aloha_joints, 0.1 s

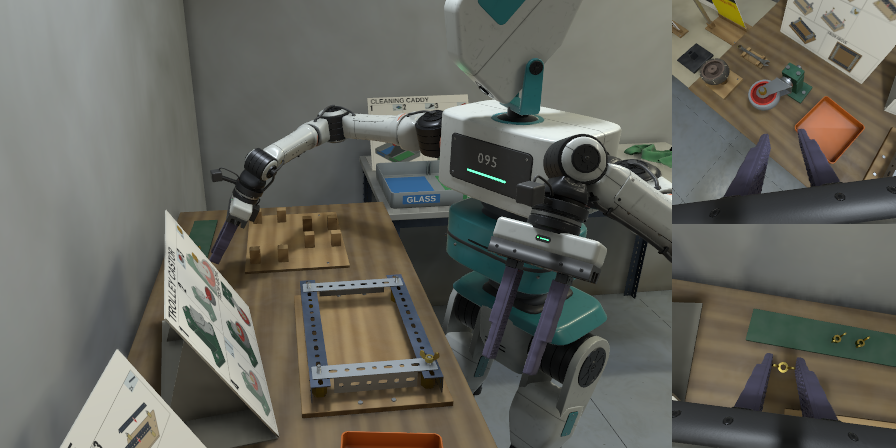R joints 73 77 -79 100 -119 69 58, 525 -503 71, 41 -24 -88, -49 -87 1, 34. L joints 77 63 -46 113 -110 107 53, 504 364 270, 48 13 -87, 26 -97 0, 43. Torso joints 376. Base. Camera 1032 738 728, -52 -75 -41, -82 58 -2
[1.349, 1.100, -0.795, 1.971, -1.922, 1.863, 0.923, 0.33, 1.271, 1.342, -1.384, 1.747, -2.083, 1.198, 1.014, 0.27, 0.376, 0.000, 0.000, 0.000]

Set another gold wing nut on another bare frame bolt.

[1.349, 1.100, -0.795, 1.972, -1.922, 1.863, 0.923, 0.33, 1.260, 1.381, -1.372, 1.941, -2.098, 1.244, 1.071, 0.00, 0.376, 0.000, 0.000, 0.000]
